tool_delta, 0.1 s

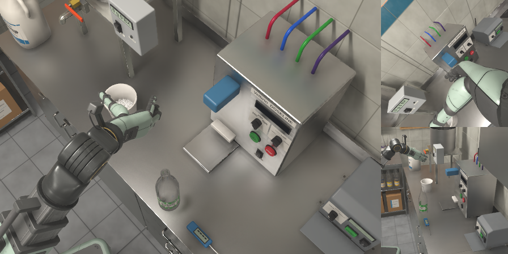R -138 819 500, -26 41 87, 92 39 9, 96, tips 15 -12 123, 21 106 124, 4 106 125, -13 107 122. Camera 1269, 0 89 46, 100 0 0

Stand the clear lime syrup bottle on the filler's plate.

R493505500488501506500
